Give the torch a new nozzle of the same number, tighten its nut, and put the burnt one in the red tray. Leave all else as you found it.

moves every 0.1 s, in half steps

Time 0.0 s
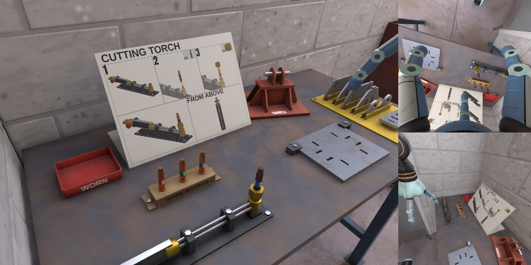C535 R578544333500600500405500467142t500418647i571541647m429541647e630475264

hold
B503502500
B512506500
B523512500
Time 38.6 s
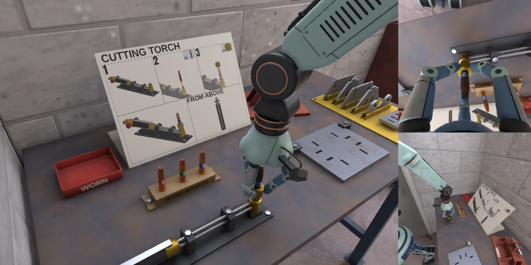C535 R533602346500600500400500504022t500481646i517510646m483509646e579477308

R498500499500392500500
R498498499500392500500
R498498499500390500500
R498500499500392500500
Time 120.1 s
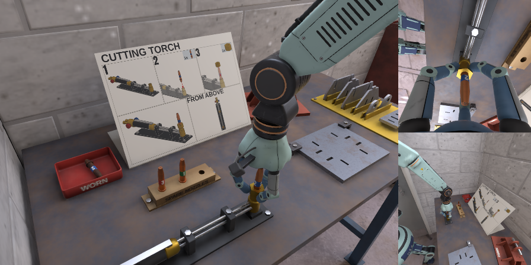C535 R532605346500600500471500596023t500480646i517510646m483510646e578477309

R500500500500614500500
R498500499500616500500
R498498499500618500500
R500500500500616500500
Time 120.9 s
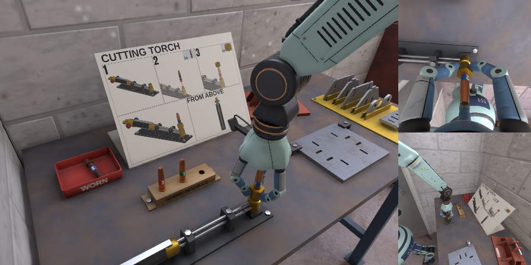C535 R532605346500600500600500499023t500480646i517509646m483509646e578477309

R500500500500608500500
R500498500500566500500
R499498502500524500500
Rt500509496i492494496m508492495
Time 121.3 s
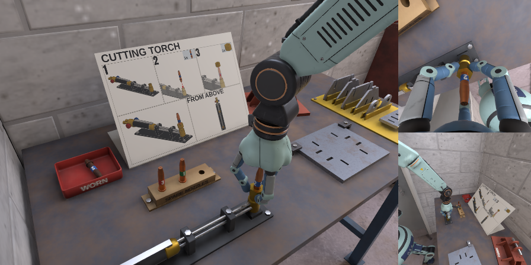C535 R532605346500600500591500460023t500480646i517509646m483509646e578477309

Rt500508496i494495497m507493496
Rt500506497i495496498m506494497
R500498500500496500500t500502499i498499499m502498499
R500498500500488500500t500499500i501500500m500501500
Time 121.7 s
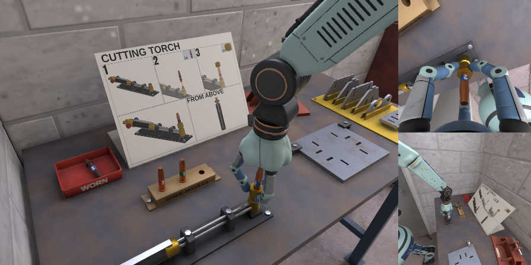C535 R532605346500600500592500462025t500480646i518510646m482510646e578477309

R500500500500464500500t500497500i503501500m498502500
R500500500500438500500t500495500i504502500m497502500
R500500500500412500500t500496500
R500500500500394500500t500497500
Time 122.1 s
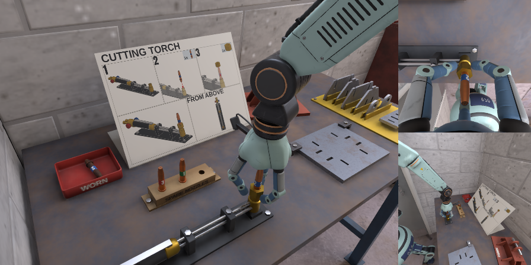C535 R532604346500600500600500504032t500475646i521511646m480511646e578477309

R500500500500386500500i502501500m498501500
R500500500500384500500i501501500m498501500
R500500500500384500500t500499500m498501500
R500500500500388500500
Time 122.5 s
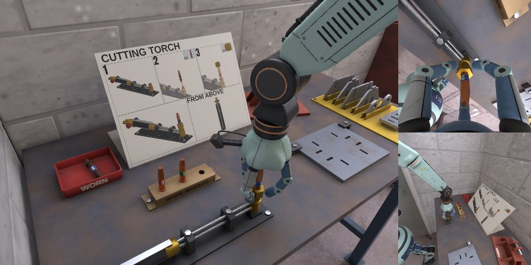C535 R532604346500600500552500585036t500474646i522512646m477513646e578477309

R500500500500386500500
R500500500500384500500
R500500500501384498500i501501500
R500500500501384498500
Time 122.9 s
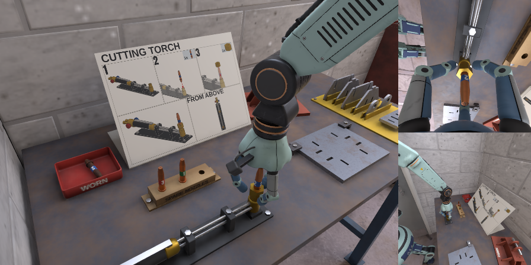C535 R532604346500600501477499597036t500474646i523513646m477513646e578477309

R500500500498388499500
R500500500498388499500
R500500500500384500500
R500500500500384500500
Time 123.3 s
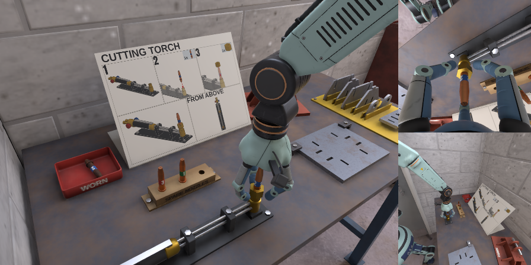C535 R532604346500600500406500535037t500474646i523513646m477513646e578477309

R500500500500384500500
R500500500500386500500
R500500500500386500500
R500500500500384500500
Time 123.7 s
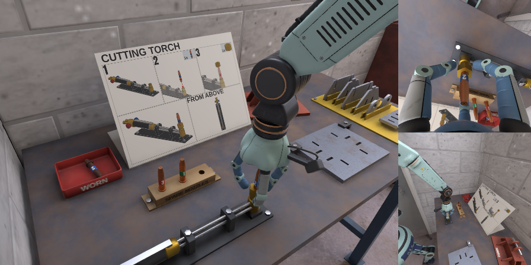C535 R532604346500600500413500451037t500474646i523513646m477513646e578477309

R500500500500384500500
R500500500501384498500
R500500500501386498500
R500500500500386500500
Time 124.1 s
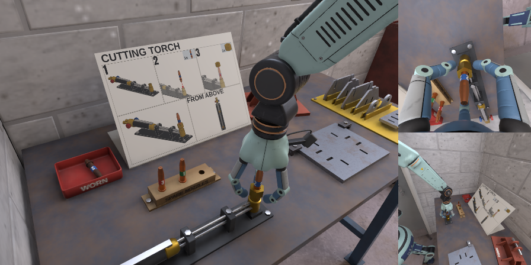C535 R532604346500600500483500402037t500474646i523513646m477513646e578477309

R500500500500384500500
R500500500500394500500
R500500500500436500500
R500500500500476500500
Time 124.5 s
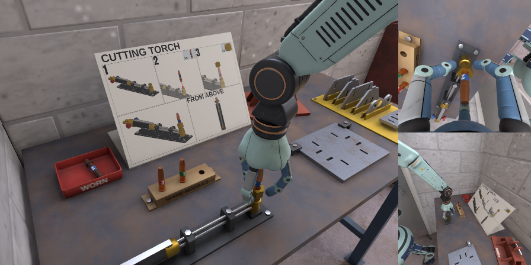C535 R532604346500600500542500409037t500474646i523513646m477513646e578478309

hold
hold
Rt500505500i496498500m505498500
R500500500500502500500t500501500i499499500m502500500
Rt500504499i494497498m506497498
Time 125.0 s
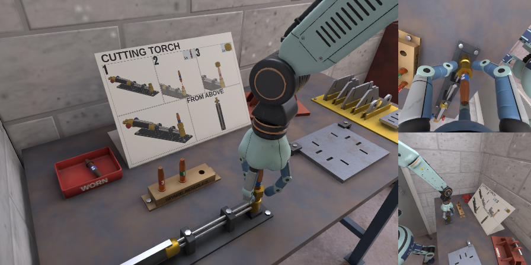C535 R532604346500600500543500410032t500476646i521512646m480512646e578477309

R500500500500508500500t500504500i496498500m504498500
R500500500500530500500
R500500500500556500500t500503501i498499501m502499501
R500500500500584500500t500504501i499500501m503498501
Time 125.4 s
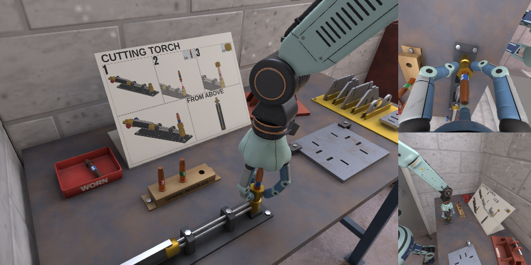C535 R532604346500600500522500402026t500479646i519511646m483511646e578477309

R500500500500606500500t500503499i496498498m504497498
R500500500500614500500t500507496i490495495m509494495
R501502498500618500500t500510494i486492492m513491492
R501500498500616500500i487493493m512492493
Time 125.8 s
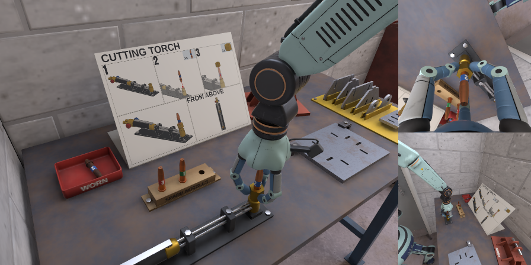C535 R532605346500600500433500426023t500480646i517510645m484509646e578478309

R500500500500616500500
R500500500500616500500i489494495
R500498500500616500500
R500498500500616500500
